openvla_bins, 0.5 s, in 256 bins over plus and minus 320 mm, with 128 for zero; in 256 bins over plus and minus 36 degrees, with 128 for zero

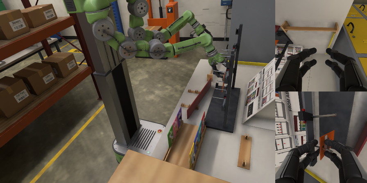R 554 -113 1235, 58 77 26, -68 29 67, 16, tips 18 -16 147, 18 16 147, -18 16 147, -18 -15 146. L 565 -400 1526, 69 71 13, 45 -57 68, 24, tips 19 20 147, 18 -20 147, -18 -20 147, -18 20 147. Base. Camera 863, -17 -81 -56

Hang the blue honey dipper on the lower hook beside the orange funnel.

120 121 127 128 128 128 40 128 127 128 128 129 128 128 129 128 128 127 128 128 128 128 128 128 128 50 128 128 128 128 128 128 128 128 128 128 128 128 128 128 128
